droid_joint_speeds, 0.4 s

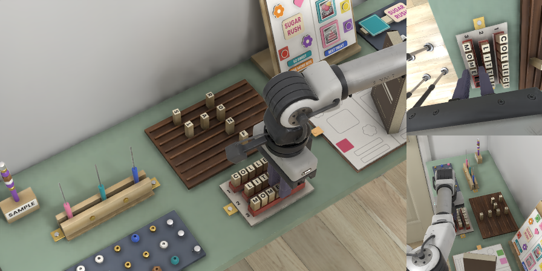R joints 53 101 -89 121 -80 85 -12, 648 60 798, 0 0 -100, 99 -17 0, 19. Torso joints 498. Camera 247 573 1769, 46 -40 -79, -67 -74 -2

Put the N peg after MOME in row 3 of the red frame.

[-0.05, 0.06, 0.10, -0.29, 0.11, 0.11, -0.24, 0.83, 0.000]
